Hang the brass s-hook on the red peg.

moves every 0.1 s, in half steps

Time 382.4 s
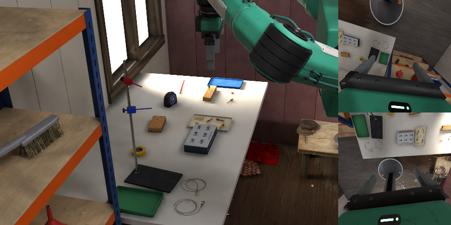C529 R536643662501600499520500598110e588600738 L521631561501600500481500402110e549590474

R502498500 L502498500
L501508506500502500500
L500522514500506500500
L497540525500512500500
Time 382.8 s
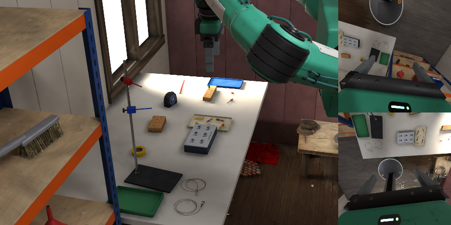C529 R536643662501600500520500598110e588600738 L520634563501600500478500402110e548591475

L494554535500518500500
L491574547500524500500
L488592556500528502500e453522545
L487602560500532502500e448526554
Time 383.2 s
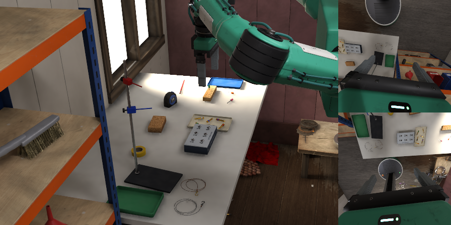C529 R536643662501600500520500598110e588600738 L518648572501600500463500407110e540594482

L488604560500534500500e446532554
L488604560502534500500e446540556
L488606558502534502492e450542558
L488606556502534502500
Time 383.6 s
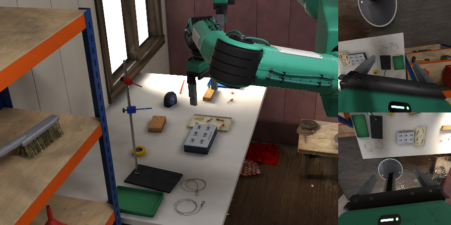C529 R536643662501600500520500598110e588600738 L515671584501600500442500419110e529602494

L488606556502534502482
L488608554502534502500
L488610552500534502487e461558565
L487610550500534502500e465560568
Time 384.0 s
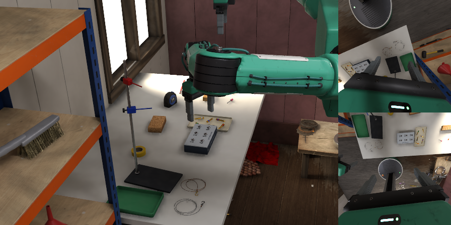C529 R536643662501600500520500598110e588600738 L512696597501600499422500438079e520613507

L489610547500536502485e471562562
L491612543502536500500e475570563
L489614542502536500486e480570559
L488614540502536502500e484570558
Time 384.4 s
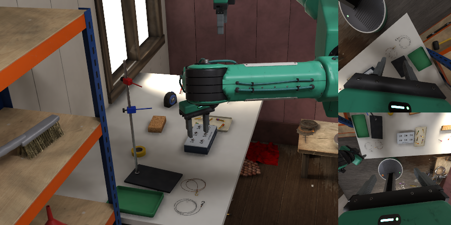C529 R536643662501600499520500598110e588600738 L509721606501600500408501460050e514627519

L490616537500536502489e488572558
R504498498e496498498 L492614535500536502500e492574557
L493618531500536502495e498580557
L491616527502536502500e504580550
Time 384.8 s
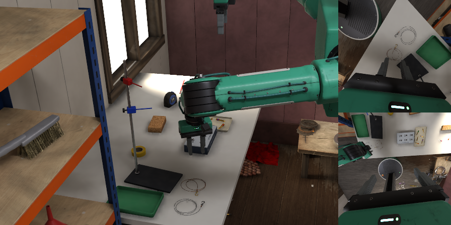C529 R537643662501600499520500598110e588600738 L508745614501600499401501486034e513642532

L492620521502536502500e507580549
L494612517500534502500
L495600511500530504500
L497584506502522502500
